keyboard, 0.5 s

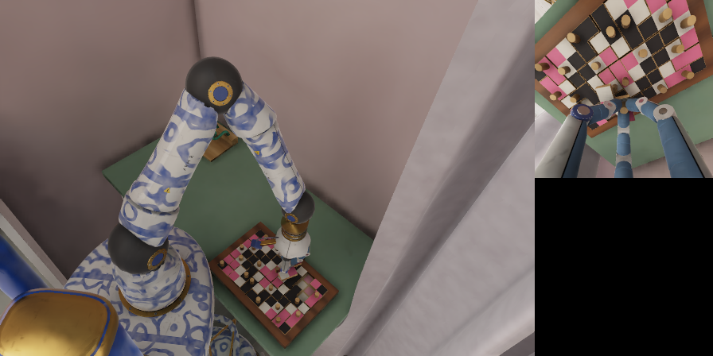R 85 949 502, -1 100 0, 33 0 94, 7, tips 0 -12 146, 10 6 146, -10 5 146. Base. Camera 1784, 2 77 64, 100 -3 0

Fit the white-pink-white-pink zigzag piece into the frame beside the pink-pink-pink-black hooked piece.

> d36 f12 s33 q19 x7
